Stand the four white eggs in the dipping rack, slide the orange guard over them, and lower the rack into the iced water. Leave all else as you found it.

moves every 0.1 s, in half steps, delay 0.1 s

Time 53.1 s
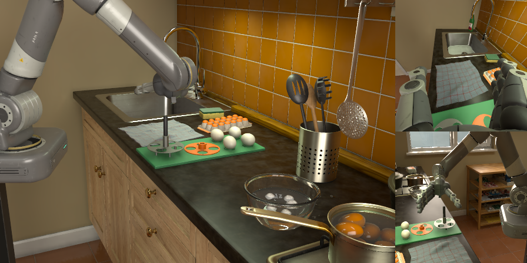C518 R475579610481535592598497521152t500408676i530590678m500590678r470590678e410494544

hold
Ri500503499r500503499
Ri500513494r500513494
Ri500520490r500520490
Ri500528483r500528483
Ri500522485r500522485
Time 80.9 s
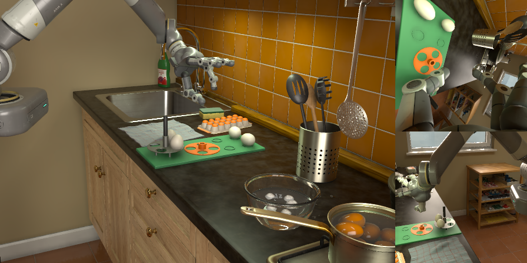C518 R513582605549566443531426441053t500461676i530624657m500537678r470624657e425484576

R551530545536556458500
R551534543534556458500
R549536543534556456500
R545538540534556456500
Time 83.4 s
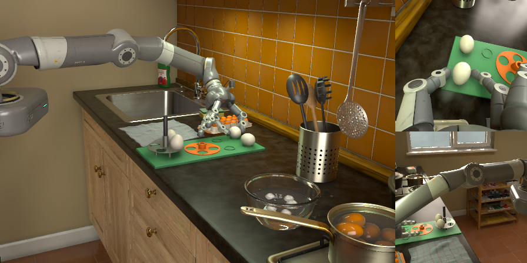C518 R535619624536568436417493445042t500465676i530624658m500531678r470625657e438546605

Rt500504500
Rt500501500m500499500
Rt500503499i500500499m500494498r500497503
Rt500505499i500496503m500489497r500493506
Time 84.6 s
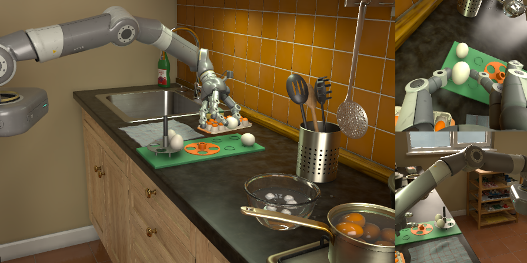C518 R527607620541568439436473428037t500468675i530606671m500528678r470606671e439519595

R439462470473446541500
R434462467470444543500
R430462465469444540500
R426462462469444540500
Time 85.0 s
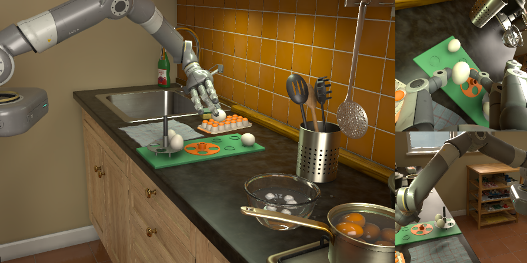C518 R513598613547568443484443419037t500468675i530606672m500528678r470600675e435499582

R426464460467444540500e478436437
R428466460467444540500e476442438
R428468460465444538500e471446442
R428470462465444538500
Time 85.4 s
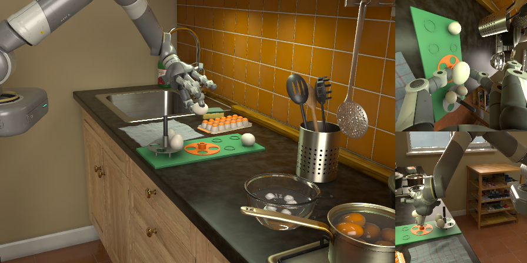C518 R497590605552568448536427442037t500468675i530606672m500528678r470600675e428485568

R430472463463444538500
R434476461461442537500
R438480464459442537500e470466450
R442484466459440535500e472472450
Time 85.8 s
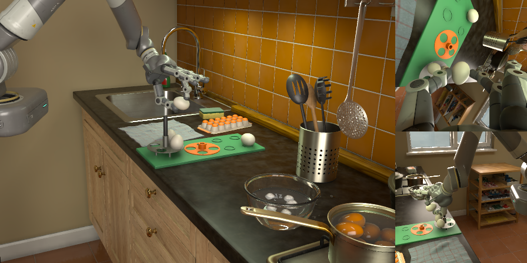C518 R481585597556568453573432490037t500468675i530606672m500528678r470600675e420475557

R450492467459440535500e476478454
R455498470457440533500e481484459
R461504473455440533500e489492462
R467512476456440531500e499502464
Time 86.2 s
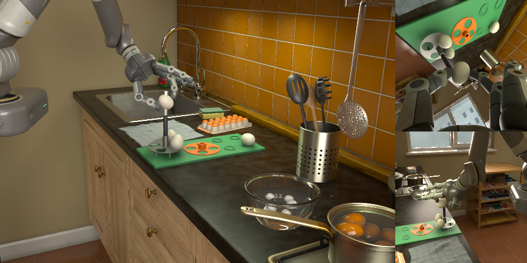C518 R471584590560568458578459546037t500468675i530606672m500528678r470600675e415471547

R475522479456440531500e511512465
R480530481454438528500e522520469
R484546486456442525500e539534477
R487564488461448523500e554548489
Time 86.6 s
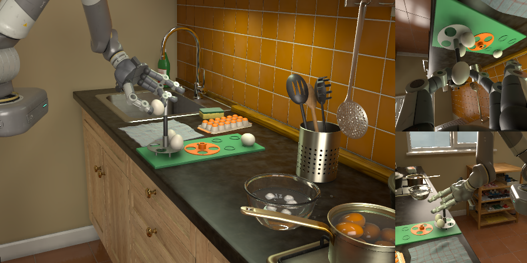C518 R466591586564568464551497586037t500468675i530606672m500528678r470600675e421476540

R493568493470462516500e555550499
R497558496485480508500e545546510
R498538500494492503500
R498520500
